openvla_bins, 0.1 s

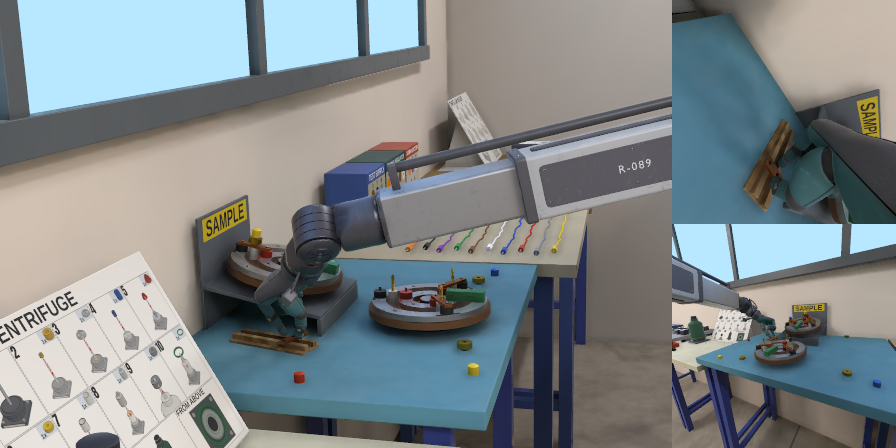R -74 174 1543, 27 79 54, -83 -9 55, 0, tips 14 34 122, 16 64 123, 7 33 76, -8 30 70, -17 31 62. Base. Camera 1369, -4 -98 -21

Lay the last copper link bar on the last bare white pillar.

128 125 127 128 128 128 54 128 124 128 128 132 128 128 129 131 128 128 128 128 128 129 128 128 128
